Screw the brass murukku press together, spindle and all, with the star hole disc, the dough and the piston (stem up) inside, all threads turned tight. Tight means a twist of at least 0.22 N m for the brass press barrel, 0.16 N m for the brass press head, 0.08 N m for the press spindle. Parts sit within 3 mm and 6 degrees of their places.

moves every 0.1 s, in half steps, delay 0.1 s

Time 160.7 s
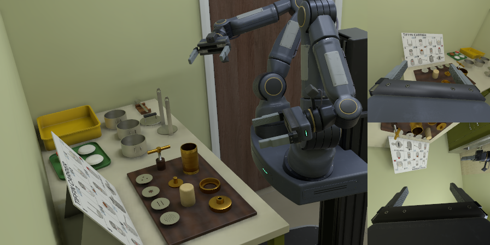C526 R509609599463520409591487461110e606580655 L535629490401516501501499600110e590569549

hold
B498504504
B491514513
B482526526
B474537537
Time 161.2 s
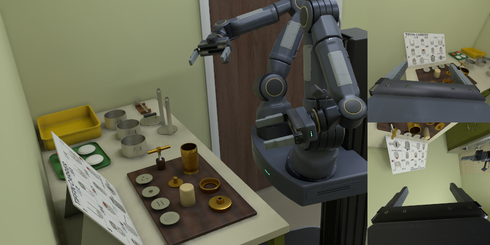C526 R510610594466520408592487463110e607580653 L540628486401516499499499600110e592569547

B470544544
B467547548
B469544545
R499500504 B473538539
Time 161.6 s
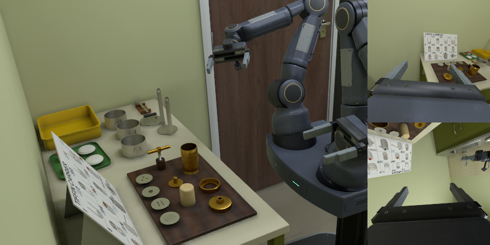C526 R527609566478521405596488475110e613580640 L570629463402516486485498599110e612569532

B480530530
B489517517
hold
hold
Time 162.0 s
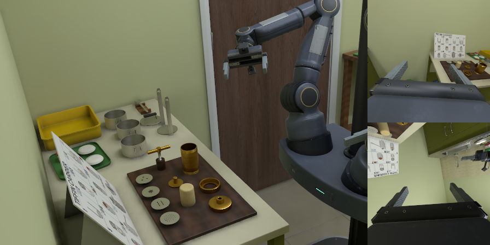C526 R537609552485521403598488482110e619580630 L588629452404516479478498598110e627569523

hold
hold
hold
hold
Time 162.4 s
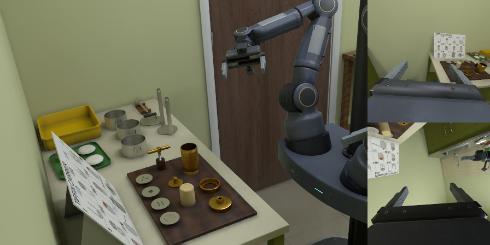C526 R536609553485520403598487483110e618580630 L587629453404516479478499598110e627569523

hold
R496508499513500510485 L491510506501516484472
R492516497527502521500 L483522511503534469500
R486526494539500537500 L476530513503540463500
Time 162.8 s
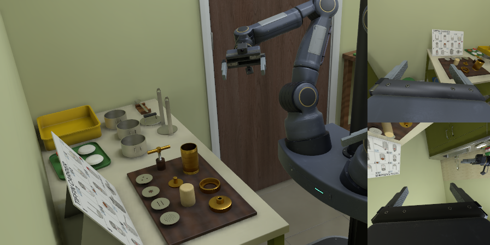C526 R536611553484526405598493482110e619580630 L586630454404524486486499599109e628569522

R482534493548496548500 L472536514502540462500
R477538491554492551500 L466542517499540462500
R477538491555488550500 L462544515494538463500
R476540493556482548500 L456548515492536466500e509494458
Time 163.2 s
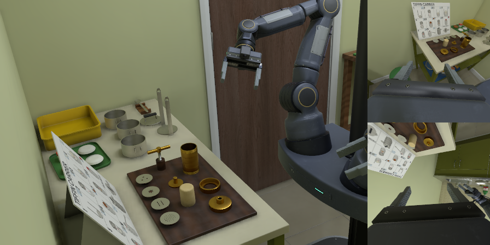C526 R532617552476547415596527487095e619580628 L581637457412546511512499599082e632567516

R477540494555478544500 L455548514492532472500
R477538494555472541500 L453546513492528475500
R479538493554468537500 L455544511492524477500
R479538493552466533500 L453544513492520483500
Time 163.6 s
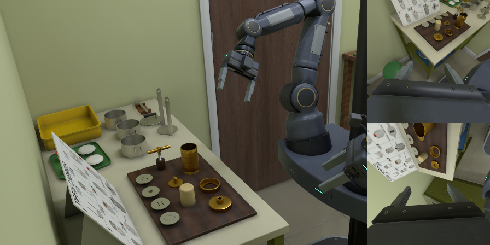C526 R527626550467571438577558526095e614577626 L570649460432568529538499592082e635566505

R479538493552462530500 L452544511493516487500
R479538493548460526500 L450542510494510491500
R479540493548456523500 L448540510
R477540491547454519500 L445538510500498500500
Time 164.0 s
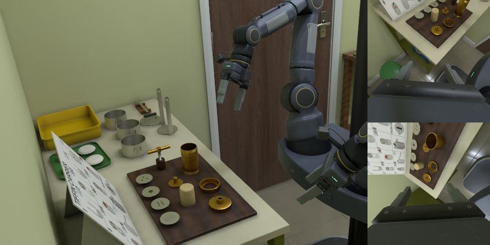C526 R522635548466584457551555566095e603572623 L559658462442575532548500588082e638567489

R479540490545450517500 L442536510501494504500
R477540489542448514500 L441534511504490510500
R475540486540448511500 L442532510506484514500
R465546482535448507500 L443530508506480517500
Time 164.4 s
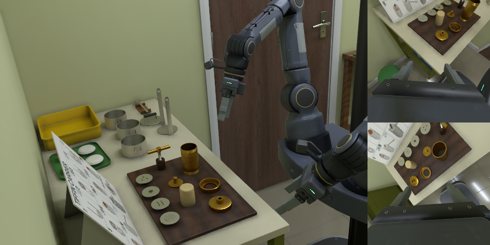C526 R517644546469591474515532594095e585570620 L546666464437571531543500590082e642574465

R458552474535446504500 L445528507508476520500
R451556470533446502500 L449524506508472523500
R451552467527450501500 L458518503507470527500
R460542474520464500500 L467512498504468530500e522662371
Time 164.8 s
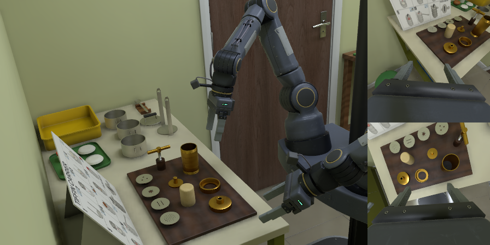C526 R508653541474595485480510598095e561573614 L535671466424561523529500596082e641588444

R476526482511478497500 L475506494504468530500e513670394
R487514493506488497500 L486500497503478520500
R493506499503494500500 L496498501501490507500
L500498503
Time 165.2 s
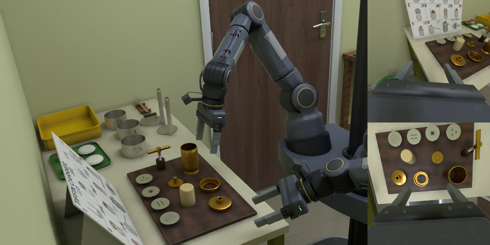C526 R502661536478597490461500592095e548578608 L529673465411544508508500600082e644618423

R501498501500500500500
hold
hold
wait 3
R501498504 L503498503
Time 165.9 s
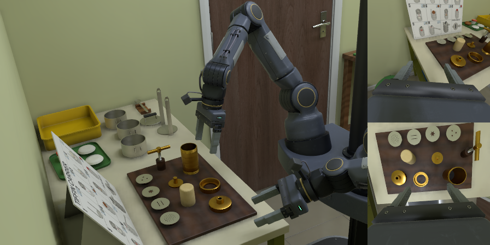C526 R502660536478597491460500592095e548578608 L529673465411544507508500600082e644618423

hold
R503498503 L503498503
hold
hold
R484508499500504497473
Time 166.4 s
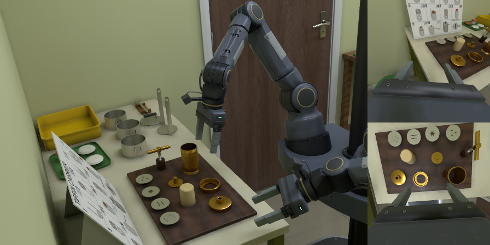C526 R502660536478597491460500592095e548578608 L529673465411544507508500600082e644618423

R466516494500508494500
R441528489501516490500
R425534484500520489500
R414540481500522486500
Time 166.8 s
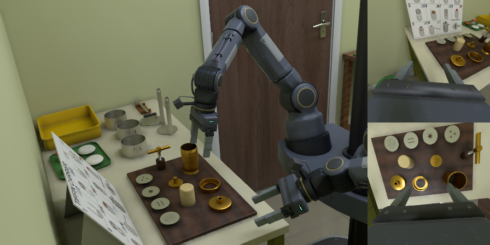C526 R495664535481598492466501594091e541582605 L529673465411544507508500600082e644618423

R410540483501524487500
R408542481503524489500e429570446
R408542481503524489500
R410540483504524487500
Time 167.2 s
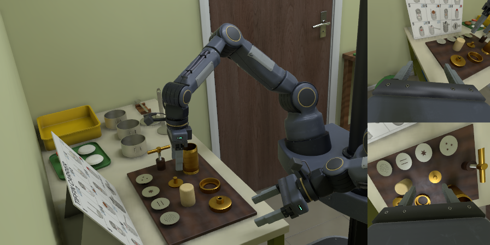C526 R475673530491599496483502599068e526594594 L529673465411544507508500600082e644618423

R418534483503522489500
R436528487501518493500
R458518491501512496500
R477508497501508499500
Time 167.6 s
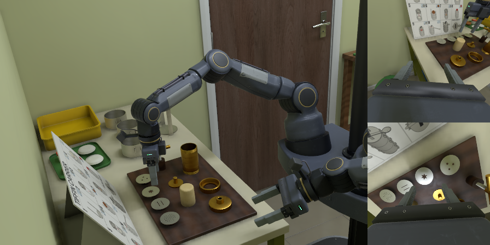C526 R458681527499600499499501600068e515611580 L529673465411544507508500600082e644618423

R490502499
hold
hold
hold
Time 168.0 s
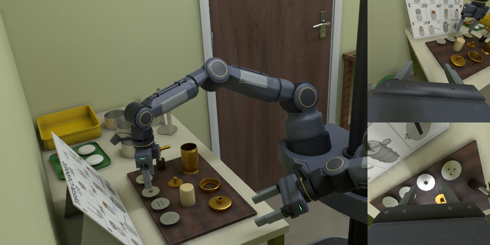C526 R455682526500600500503500600068e514615576 L529673465411544507508500600082e644618423

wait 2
R500508497
R500520492
R499530490
R500534494
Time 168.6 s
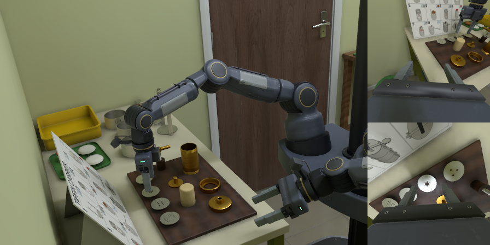C526 R454685524500600500503500600068e514616576 L529673465411544507508500600082e644618423

R501532499
R501526501500500500484
R501514501
R501506501
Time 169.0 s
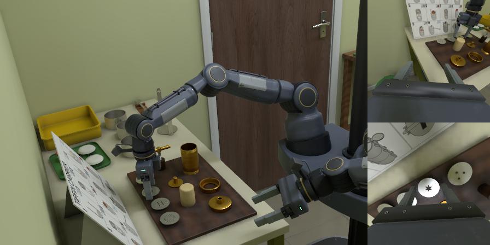C526 R454691524500600500503500600068e513619575 L529673465411544507508500600082e644618423

hold
hold
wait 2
R503480503
R506458503
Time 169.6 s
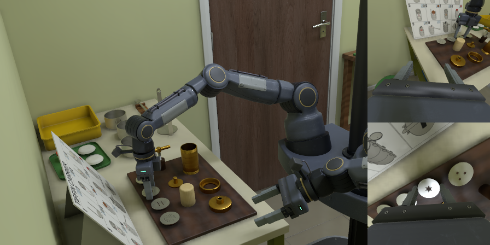C526 R454692524500600500503500600056e513620574 L529673465411544507508500600082e644618423

R521434501
R542426503e518450524
R571436506
R592460507
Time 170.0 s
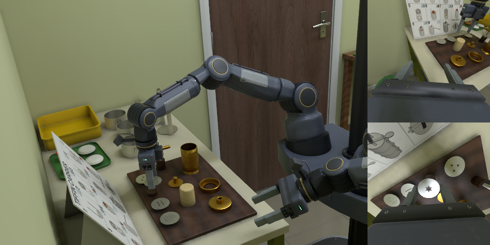C526 R459680524500600500503500600056e516612577 L529673465411544507508500600082e644618423

R609478507
R612490507
R612496507
R610498506e537456531
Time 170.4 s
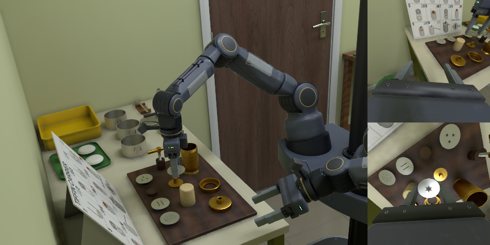C526 R480674525499600500503500600056e524597587 L529673465411544507508500600082e644618423

R596506506e528468526
R575518507
R548528503
R520530503
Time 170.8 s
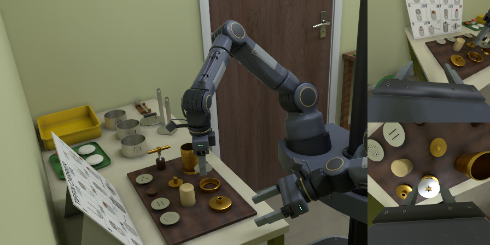C526 R500676526500600500503500600056e531589592 L529673465411544507508500600082e644618423

R507524501
R503512503
hold
hold
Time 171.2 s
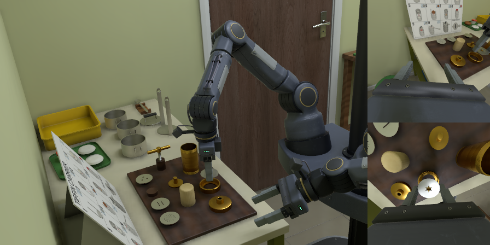C526 R503681526500600500503500600056e530589592 L529673465411544507508500600082e644618423

hold
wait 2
R500510500
R499522499
R499528501
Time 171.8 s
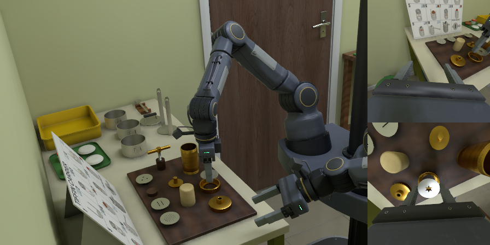C526 R503683526500600500503500600056e530590592 L529673465411544507508500600082e644618423

R500528503
R501522501
R501516501
R501508501
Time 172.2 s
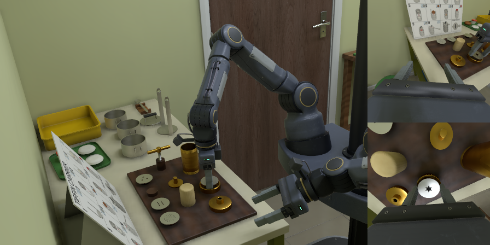C526 R502688526500600500503500600056e528592590 L529673465411544507508500600082e644618423

hold
hold
R501500501500500500510
R501500501500500500508
hold
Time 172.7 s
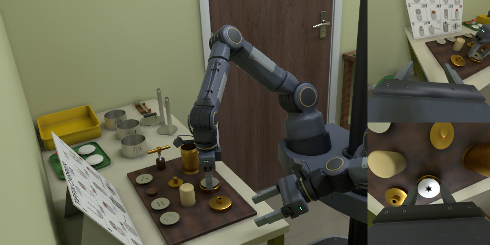C526 R502689526500600500503500600056e528592590 L529673465411544507508500600082e644618423

hold
R500496503
R500482503499498501500
R499470499499496504500
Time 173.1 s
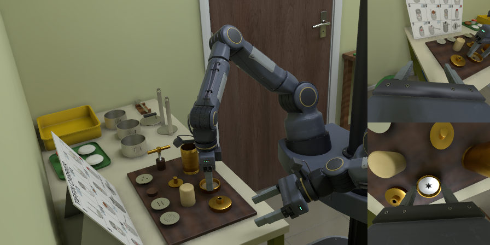C526 R502689526500600500502500600064e528592590 L529673465411544507508500600082e644618423

R493470493496488510500
R486474489493476516500
R479476482490466524500e508492514
R473478476490458530500
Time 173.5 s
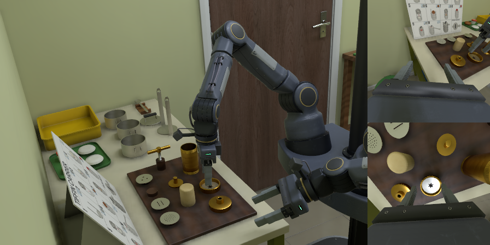C526 R500683524492600496490503599064e530589591 L529673465411544507508500600082e644618423

R470476476489454534500
R470476473487452535500
R473476473489456534500
R476478476490460532500
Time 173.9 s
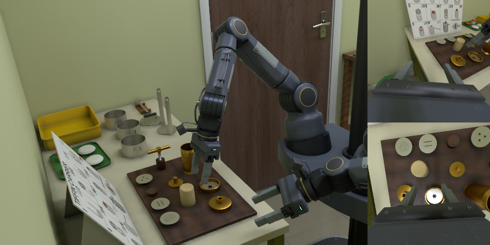C526 R493678518471594481456505590064e533587595 L529673465411544507508500600082e644618423

R482482482493470524500
R487488490494480517500
R493494496497490508500
R499498499499496504500
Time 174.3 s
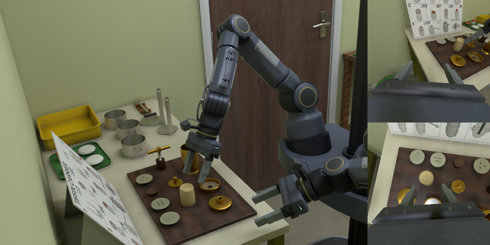C526 R490675514461587470439500579064e535586596 L529673465411544507508500600082e644618423

R500498500
hold
hold
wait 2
R496508493
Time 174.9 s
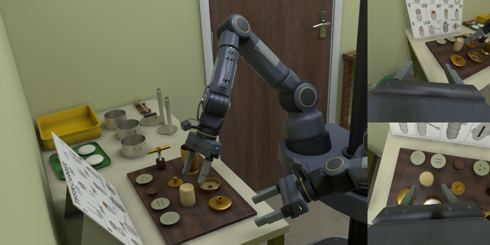C526 R489675514461587470438500579064e535586597 L529673465411544507508500600082e644618423

R490518484
R487528482
R484532484
R484536487
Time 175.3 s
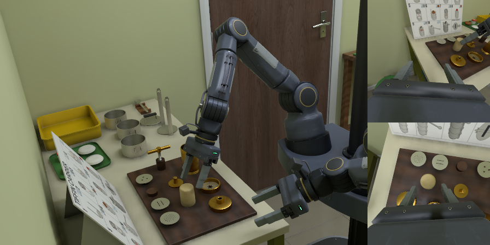C526 R488679511461587470438500579064e532588593 L529673465411544507508500600082e644618423

R484538487
R487532490
R490524493500500500472e482522490
R493512496e487516496
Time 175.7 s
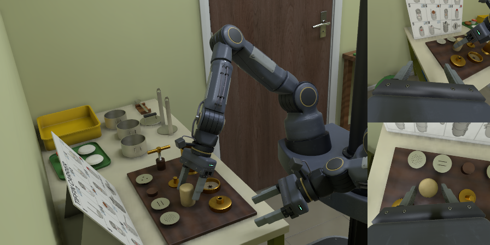C526 R484687508461587470438500579064e528592588 L529673465411544507508500600082e644618423

R497506500
hold
R501498501
hold
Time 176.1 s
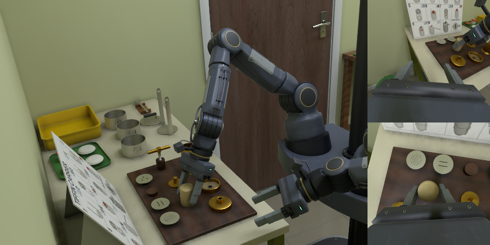C526 R483689507461587470438500579047e526594587 L529673465411544507508500600082e644618423

hold
hold
hold
R503484503
R504470504
